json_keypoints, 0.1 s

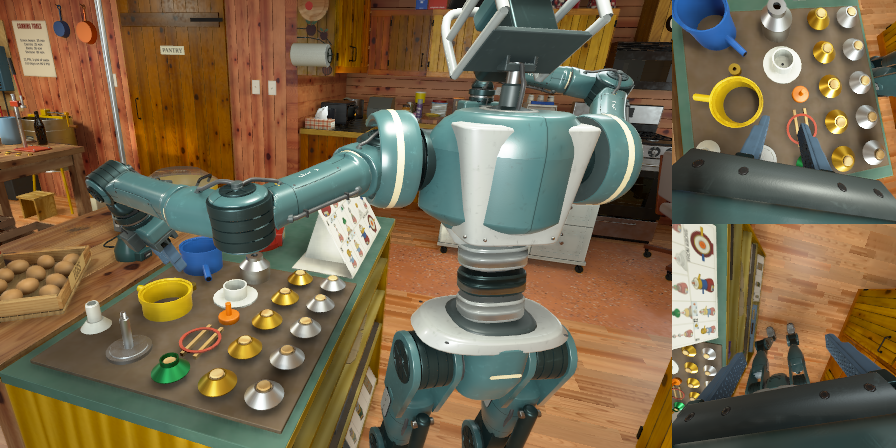R 395 -131 376, 0 0 -100, 0 -100 0, 110. L 111 636 185, 32 -32 -89, -71 -71 -1, 40. Base. Camera -680 419 566, 92 -14 -36, -14 -99 3
{"right": {"points": [395.5, -130.9, 495.6, 395.4, -65.9, 375.7, 395.4, -195.9, 375.6]}, "left": {"points": [72.2, 674.4, 292.3, 89.7, 615.2, 185.1, 132.3, 657.8, 185.5]}, "base": [0.0, 0.0, 0.000]}

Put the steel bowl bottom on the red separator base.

{"right": {"points": [395.5, -130.7, 495.8, 395.5, -65.7, 375.8, 395.5, -195.7, 375.8]}, "left": {"points": [51.8, 696.6, 281.7, 80.3, 639.1, 176.0, 115.7, 687.9, 176.2]}, "base": [-0.2, 0.0, 0.000]}
